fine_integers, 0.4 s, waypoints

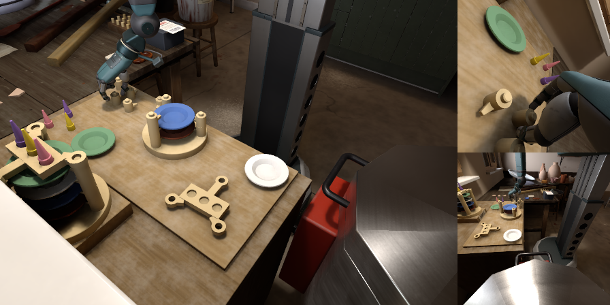R 478 -270 763, -6 -25 -97, 97 -25 0, 20, tips 15 21 124, 15 69 126, 6 43 70. Camera 912 448 1294, -60 -40 -70, -60 80 5
47814,-27037,76345,23459,18184,-2998,2031,1492,2111,12449,1538,6935,12570,648,4350,7019

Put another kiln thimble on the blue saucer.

47682,-27201,76425,27997,14231,260,1990,1492,2214,12449,1538,7035,12570,648,4350,7219
